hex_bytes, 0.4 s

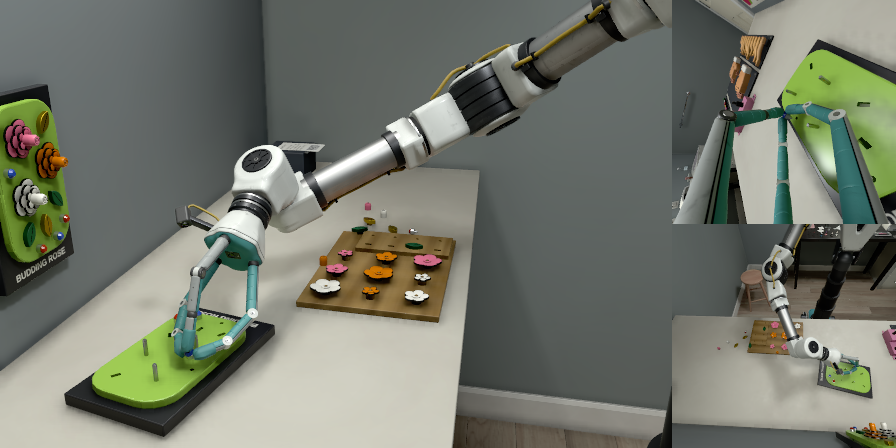R -181 420 702, -26 50 -83, 16 87 48, 7, tips 0 -7 198, 10 3 199, -10 3 199. Base. Camera 1260, 0 35 94, 100 1 0

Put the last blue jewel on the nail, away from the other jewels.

8038047F88098117ECFFF800800800800800800800800800800800800
